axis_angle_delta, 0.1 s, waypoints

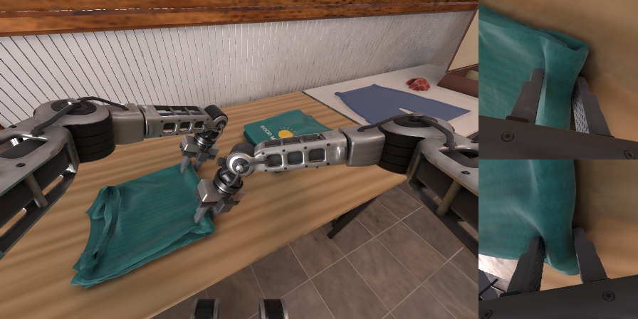R 328 94 829, -22 49 -85, 36 -77 -53, 31. L 502 176 828, -19 50 -85, 36 -77 -53, 31. Base. Head 0 45. Camera 121 0 1257, 71 0 -71, 0 -100 0

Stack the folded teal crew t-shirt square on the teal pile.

right position: 0.1 -0.3 -0.3; rotation: 0.84 0.48 -0.24 0.1; gripper: 2.6
left position: 0.2 -0.3 -0.2; rotation: 0.79 -0.38 -0.48 0.1; gripper: 2.6
base: 0.0 0.0 0.0
head: 0.0 0.7
